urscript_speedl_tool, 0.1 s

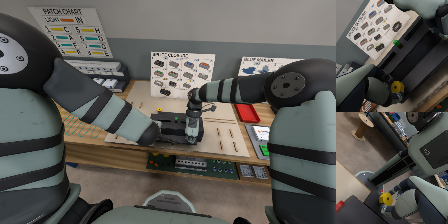R 113 483 256, 0 100 0, -20 0 -98, 14, tips 13 20 104, 13 57 105, 5 37 62, -9 33 55. L -46 482 273, 0 100 0, -4 0 -100, 13, tips 13 -21 105, 13 -57 106, 6 -37 61, -8 -34 55. Base. Head 6 49. Camera 584, 0 75 66, 100 0 0

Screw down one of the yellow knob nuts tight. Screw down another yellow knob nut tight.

speedl(in_tool([0.000, 0.002, 0.005, 0.00, 0.01, 1.40]), a=5) # right
rq_move(255) # right
set_thumb([0.000, 0.018, -0.001]) # right
set_index([0.001, -0.021, -0.005]) # right
set_middle([0.000, 0.000, 0.000]) # right
set_ring([0.000, 0.000, 0.000]) # right
speedl(in_tool([-0.005, -0.005, -0.002, 0.04, 0.00, 1.40]), a=5) # left
rq_move(255) # left
set_thumb([0.000, -0.016, -0.003]) # left
set_index([0.000, 0.000, 0.000]) # left
set_middle([0.000, -0.001, -0.013]) # left
set_ring([0.000, -0.001, -0.014]) # left
set_base([0.000, 0.000, 0.00])
set_head([0.00, 0.00])
